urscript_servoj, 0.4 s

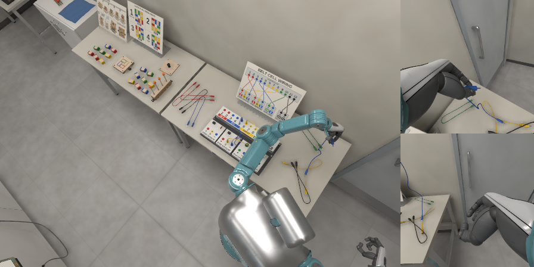R joints 70 111 -72 131 126 -27 18, 380 -321 1059, 6 71 -70, 100 -8 0, 9, tips 17 30 106, 18 64 108, 6 44 74. L joints 93 22 -37 81 67 -99 39, 577 112 1216, -12 -33 -94, -97 24 4, 0, tips 15 -37 125, 16 -59 127, 6 -45 64. Torso joints 299. Base. Camera -99 71 2387, 13 39 -91, 80 -58 -13
servoj([1.2208, 1.9357, -1.2569, 2.2790, 2.1934, -0.4726, 0.3188]) # right
rq_move(231) # right
set_thumb([0.017, 0.030, 0.106]) # right
set_index([0.018, 0.064, 0.108]) # right
set_middle([0.006, 0.044, 0.074]) # right
servoj([1.6154, 0.3872, -0.6502, 1.4054, 1.1667, -1.7352, 0.6735]) # left
rq_move(255) # left
set_thumb([0.015, -0.037, 0.125]) # left
set_index([0.016, -0.059, 0.127]) # left
set_middle([0.006, -0.045, 0.064]) # left
set_torso([0.299])
set_base([0.000, 0.000, 0.0000])

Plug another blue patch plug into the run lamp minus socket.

set_index([0.018, 0.064, 0.107]) # right
servoj([1.5765, 0.3981, -0.4781, 1.6694, 1.1182, -1.6817, 1.1979]) # left
set_thumb([0.016, -0.048, 0.122]) # left
set_index([0.017, -0.048, 0.124]) # left
